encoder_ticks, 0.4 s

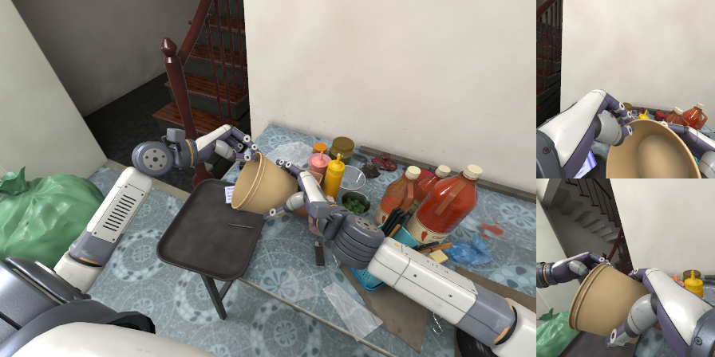R joints 53 18 -82 104 -2 -28 116, 479 200 238, -4 87 -49, 92 22 31, 96, tips 15 -16 122, 22 117 118, 0 108 126, -18 104 122, -29 101 104. L joints -3 37 16 117 78 -49 24, 523 275 283, 32 -80 -51, -94 -20 -29, 0, tips 16 -38 124, 23 -50 125, 6 -51 123, -10 -41 57, -22 -41 52. Torso joints 805. Camera 122 36 687, 62 31 -72, 45 -89 0
2654,2257,1114,3230,2022,1724,3363,96,15,-16,122,22,117,118,0,108,126,-18,104,122,-29,101,104,2011,2467,2226,3383,2935,1495,2323,0,16,-38,124,23,-50,125,6,-51,123,-10,-41,57,-22,-41,52,805

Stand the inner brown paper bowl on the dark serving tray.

2654,2258,1113,3231,2022,1725,3362,96,8,2,124,22,118,118,3,94,127,-18,88,124,-28,101,104,2067,2531,2204,3321,3045,1402,2287,0,17,-59,115,20,-40,120,6,-44,120,-10,-43,55,-22,-42,51,805
